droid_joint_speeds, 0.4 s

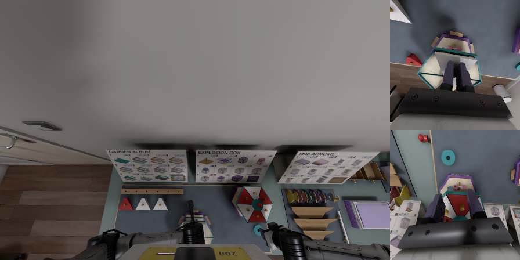R joints -2 74 -91 130 -4 -55 78, 22 -337 214, 0 0 -100, -25 97 0, 48. L joints -7 19 -82 116 -5 -96 -99, 46 3 198, 1 0 -100, -1 -100 0, 10. Torso joints 701. Base. Head 0 69. Camera 216 0 995, 36 0 -93, 0 -100 0

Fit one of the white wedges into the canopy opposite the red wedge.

[0.00, 0.00, 0.00, 0.00, 0.00, 0.00, 0.00, 0.49, 0.00, 0.00, 0.00, -0.07, 0.00, 0.07, 0.01, 1.00, 0.000, 0.000, 0.000, 0.000, 0.00, 0.00]
